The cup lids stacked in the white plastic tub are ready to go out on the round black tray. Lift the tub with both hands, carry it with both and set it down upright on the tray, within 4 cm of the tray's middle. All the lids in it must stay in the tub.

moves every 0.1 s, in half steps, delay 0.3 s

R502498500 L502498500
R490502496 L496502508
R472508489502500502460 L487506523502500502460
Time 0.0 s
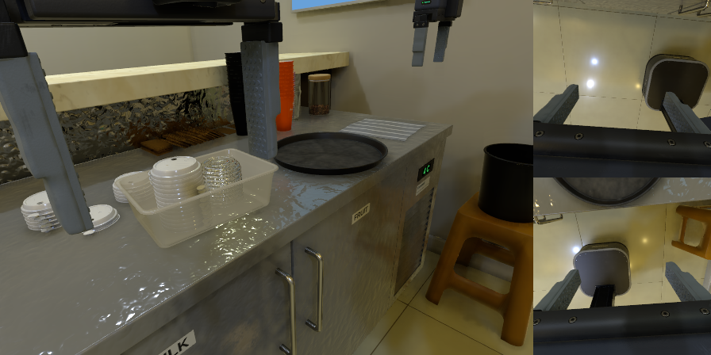C523 R590515433500600500572500570110e655432395 L489518292500600500572500570110e560431274

R447514482504502506460 L474512543506502504460
R425520475506504508460 L461518562510502504460
R409524468508504510460 L453520574512502504460
R401526466509504512460 L451522578514502507461
R403524468509504514500 L453522578516502509500
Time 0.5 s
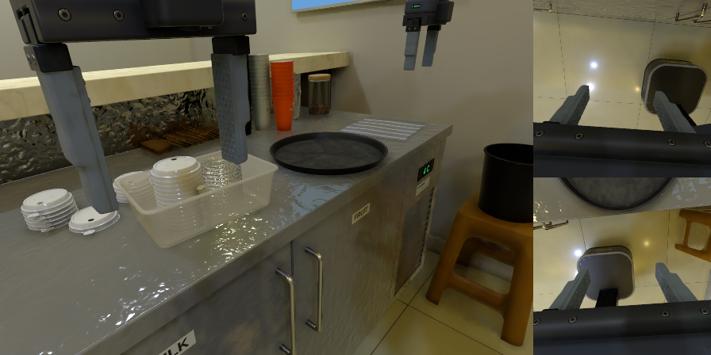C523 R580518429497600502573501569070e648433397 L483521301498600504572499569069e554433277

R405524468509504516500 L455520578516502509500
R403524470509504518500 L453520578518502509500
R401524468511504518500 L451522580518502509500
R403524470511506518500 L451522580518502511500
R405524472511506516500 L453522578518502511500
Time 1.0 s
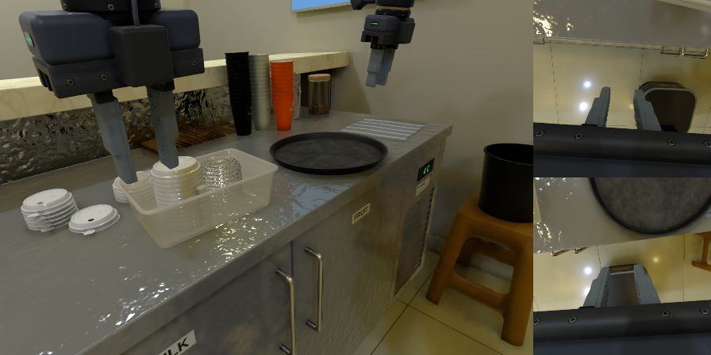C523 R553525421485598511575504566030e632436396 L470527322492598517574494567030e541438284

R405526472511504516500 L455522578520504509500
R403528472511504516500 L455524578518504509500
R405530474509504516500 L455526576516502509500
R407532476509504516500 L455528578516502509500
R411534478507504514500 L457530574514502509500
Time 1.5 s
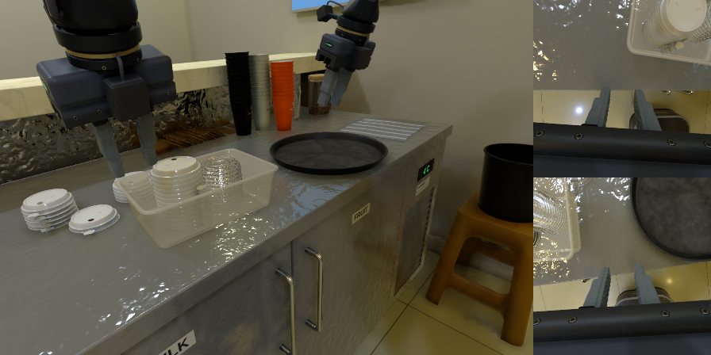C523 R527533413472593522577509563030e613443389 L456534343486593533576489564030e529447291

R417538483508504512500 L461534566512502506500
R434536491506502508500 L472532553510500504500
R458530498504502506500 L483526535506500504500
R480520503 L493514520
L500504508502500502500
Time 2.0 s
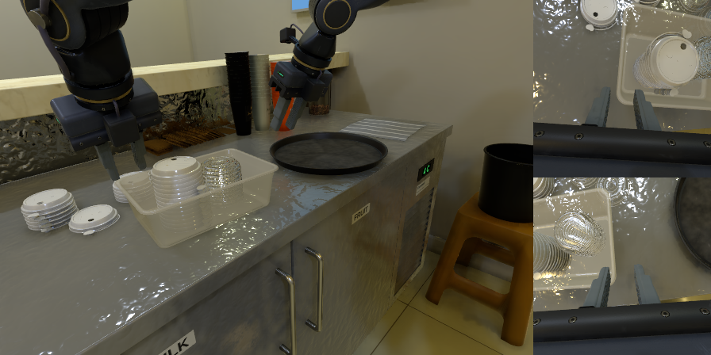C523 R504542408463588528578513561030e596455382 L445543361482588543578486561030e518459299

R502500502
hold
hold
hold
R504498500
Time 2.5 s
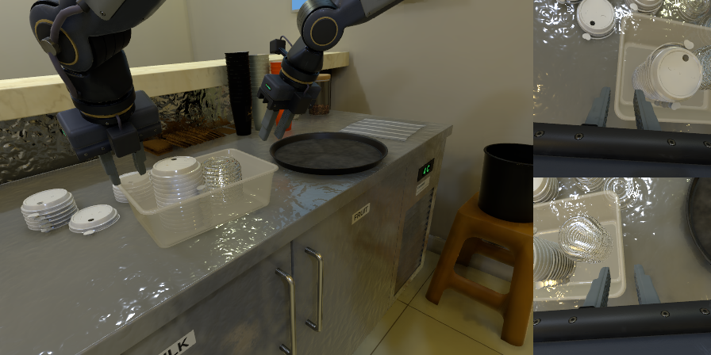C523 R500545408462588529578514561030e593458381 L444545364480587544578486561030e517461301

R506496500 L506496498
R506496500
L504496500
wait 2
R494518504 L498516508
R486536509 L491536516
R479552517 L487552523
